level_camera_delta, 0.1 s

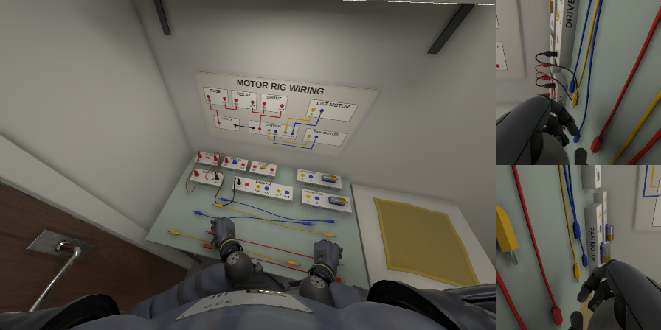R 288 639 103, 70 71 -3, 5 0 100, 5, tips 17 32 106, 18 62 108, 7 43 74, -10 40 66, -22 39 60. L -123 640 191, -69 71 16, -23 0 -97, 8, tips 18 -30 106, 18 -64 108, 6 -43 74, -10 -40 66, -22 -39 59. Base. Camera 676, 0 78 63, 100 0 0

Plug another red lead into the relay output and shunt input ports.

R501513500500500500501t500499500i500500500m500500500r500500499l500500499 L500512501500500500500t500500500i500500500m500500500r500500500l500500500 B500500500
